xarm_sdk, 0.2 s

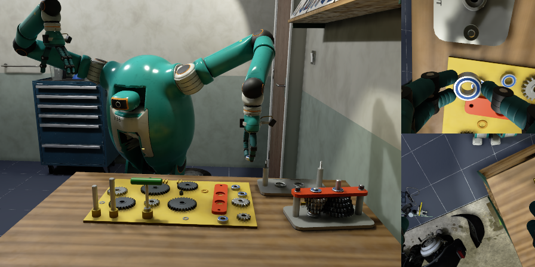R 315 -198 402, 0 0 -100, 0 100 0, 126, tips 0 -75 146, 12 74 147, -12 74 147. L 188 564 128, -2 0 -100, 89 46 -2, 25, tips 0 22 145, 12 -19 146, -12 -20 147. Base. Camera 1348 933 507, -87 -42 -24, -44 90 1
right.set_servo_cartesian([314.5, -197.9, 401.8, 179.9, 0.1, 179.9])
right.set_gripper_position(850)
right.move_thumb(0.0, -74.9, 145.6)
right.move_index(11.5, 73.6, 146.7)
right.move_middle(-11.5, 73.6, 146.7)
left.set_servo_cartesian([187.9, 563.9, 128.2, -179.0, -0.5, 117.5])
left.set_gripper_position(169)
left.move_thumb(0.0, 22.4, 145.2)
left.move_index(11.5, -19.2, 146.3)
left.move_middle(-11.5, -20.4, 146.5)
base.move(0.0, 0.0, 0.0)

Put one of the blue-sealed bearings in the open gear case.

right.set_servo_cartesian([314.5, -198.1, 401.9, 179.9, 0.1, 180.0])
left.set_servo_cartesian([166.0, 613.1, 134.6, -179.1, -0.4, 116.8])
left.set_gripper_position(70)
left.move_thumb(0.0, 17.7, 144.0)
left.move_index(11.5, -15.3, 145.3)
left.move_middle(-11.5, -16.9, 145.5)
base.move(-0.1, 0.2, 0.0)
